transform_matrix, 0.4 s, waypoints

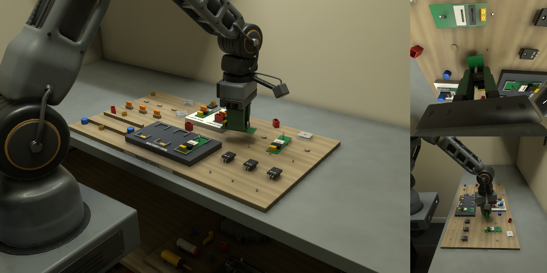R 506 -107 59, 0 0 -100, -98 -20 0, 22. Base. Camera -215 -549 426, 72 54 -43, 59 -81 -2
matrix: 0.198 -0.980 0.005 0.506 -0.980 -0.198 0.000 -0.107 0.001 -0.005 -1.000 0.059; gripper: 0.022
base: 0.000 0.000 0.000

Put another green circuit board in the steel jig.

matrix: 0.684 -0.729 0.024 0.461 -0.730 -0.683 0.040 -0.032 -0.012 -0.045 -0.999 0.066; gripper: 0.000
